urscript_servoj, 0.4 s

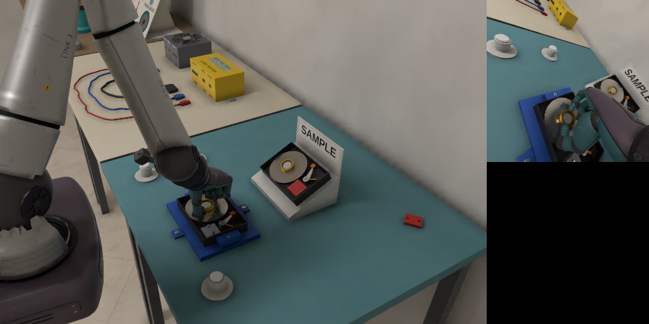R joints -42 39 -29 135 -48 -40 32, 388 157 25, 1 0 -100, 73 68 0, 18, tips 18 23 107, 17 68 108, 6 45 63, -10 43 56, -22 42 51. Torso joints 675. Base. Camera 187 -552 668, 31 76 -58, 92 -38 -1
servoj([-0.7396, 0.6853, -0.5049, 2.3532, -0.8298, -0.6948, 0.5522])
rq_move(208)
set_thumb([0.018, 0.023, 0.107])
set_index([0.017, 0.068, 0.108])
set_middle([0.006, 0.045, 0.063])
set_ring([-0.010, 0.043, 0.056])
set_little([-0.022, 0.042, 0.051])
set_torso([0.675])
set_base([0.000, 0.000, 0.0000])

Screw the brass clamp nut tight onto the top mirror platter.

servoj([-1.3507, 0.7994, -0.7438, 2.3396, 0.3129, -0.1846, 0.7604])
rq_move(249)
set_thumb([0.018, 0.034, 0.103])
set_index([0.019, 0.055, 0.102])
set_ring([-0.010, 0.043, 0.057])
set_base([0.000, 0.000, -0.0002])
